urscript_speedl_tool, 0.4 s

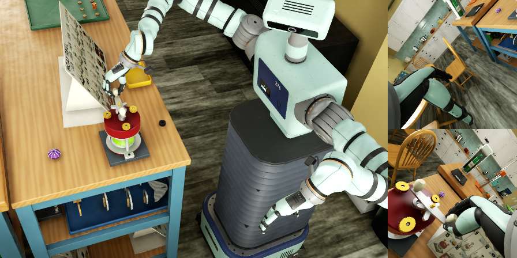R -186 1003 1090, 0 100 0, -92 0 -39, 7, tips 13 29 104, 20 49 105, 6 48 105. L 288 940 582, 0 100 0, 91 0 40, 81, tips 13 10 103, 18 -89 104, 3 -90 105. Base. Camera 1188, 6 73 68, 100 -8 0

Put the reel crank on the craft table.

speedl(in_tool([0.014, -0.026, -0.097, 0.00, 0.00, 0.00]), a=5) # right
rq_move(255) # right
set_thumb([0.001, 0.006, -0.003]) # right
set_index([0.000, -0.002, 0.000]) # right
set_middle([-0.002, -0.002, 0.000]) # right
speedl(in_tool([0.000, 0.000, 0.000, 0.00, 0.00, 0.00]), a=5) # left
rq_move(0) # left
set_thumb([0.000, 0.000, 0.000]) # left
set_index([0.000, 0.000, 0.000]) # left
set_middle([0.000, 0.000, 0.000]) # left
set_base([0.000, 0.000, 0.000])
